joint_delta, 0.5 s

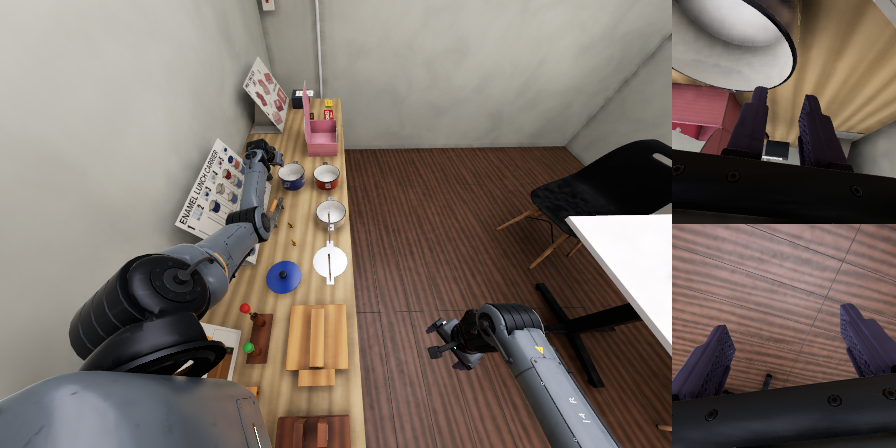R joints 78 5 -103 66 -72 -5 151, 515 -15 44, 0 0 -100, 0 100 0, 94. L joints 29 39 63 46 -3 -56 -17, 388 915 107, 38 48 -79, -79 62 0, 30. Torso joints 454. Base. Head 59 54. Camera 197 63 778, 30 51 -81, 86 -51 0

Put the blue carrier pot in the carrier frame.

L499504503470498527498500 B500500500 E502500
